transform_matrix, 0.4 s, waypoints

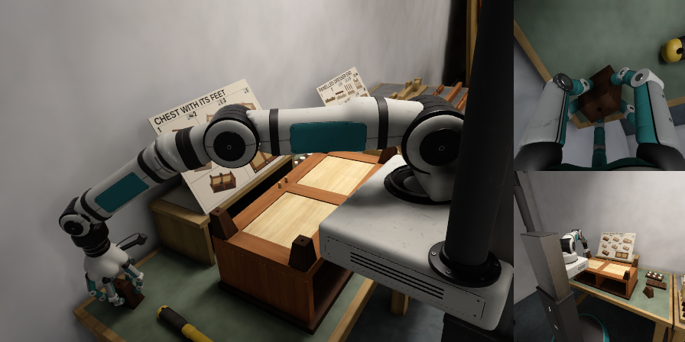R 656 403 786, 4 -11 -99, -32 94 -12, 45, tips 0 -29 146, 39 -13 146, 19 26 146, -18 25 147, -37 -12 146. Base. Camera -135 651 1457, 62 -63 -46, -75 -66 -11
matrix: -0.947 -0.318 0.036 0.656 -0.320 0.941 -0.112 0.403 0.001 -0.117 -0.993 0.786; gripper: 0.045; thumb: 0.000 -0.029 0.146; index: 0.039 -0.013 0.146; middle: 0.019 0.026 0.146; ring: -0.018 0.025 0.147; little: -0.037 -0.012 0.146
base: 0.000 0.000 0.000

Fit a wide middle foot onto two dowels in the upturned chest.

matrix: -0.951 -0.309 0.033 0.656 -0.310 0.944 -0.109 0.403 0.002 -0.114 -0.993 0.787; gripper: 0.038; thumb: 0.000 -0.028 0.147; middle: 0.015 0.020 0.146; ring: -0.016 0.023 0.146; little: -0.036 -0.012 0.146
base: 0.000 0.001 0.000
